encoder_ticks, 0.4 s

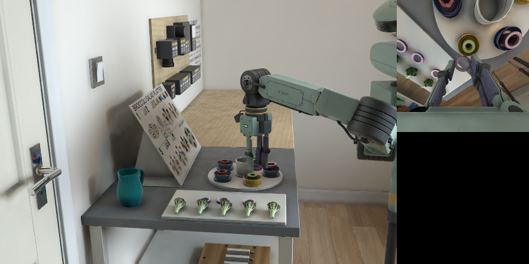R joints -77 112 68 119 60 97 0, 593 70 93, 0 1 -100, -75 -67 -1, 34. Torso joints 533. Base. Camera 647 1368 545, 9 -96 -26, -100 -8 -3
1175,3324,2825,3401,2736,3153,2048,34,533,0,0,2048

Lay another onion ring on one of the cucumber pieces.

1231,3321,2855,3410,2753,3123,1996,30,533,0,0,2048
